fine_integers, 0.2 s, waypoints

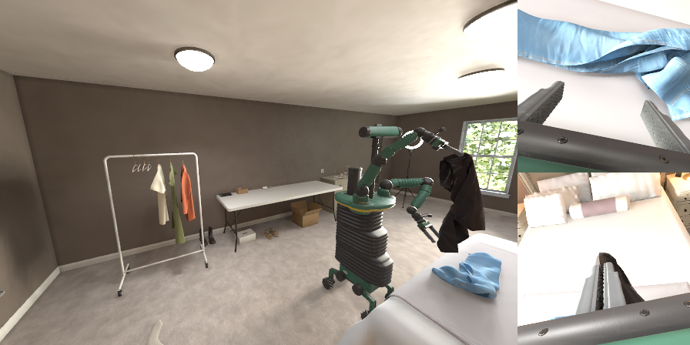R 573 -34 825, 82 9 -57, 11 -99 0, 4. L 475 191 119, 71 -2 -70, -2 -100 0, 109. Base. Camera 954 -1691 916, -87 46 -17, 47 88 -2
57323,-3355,82539,-27374,-1567,-14319,440,47485,19063,11916,28856,-293,12087,10851,0,0,0

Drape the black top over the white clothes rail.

57413,-2962,82632,-27276,-1650,-14346,402,45503,21485,11349,28913,-33,12096,10851,2,-9,5
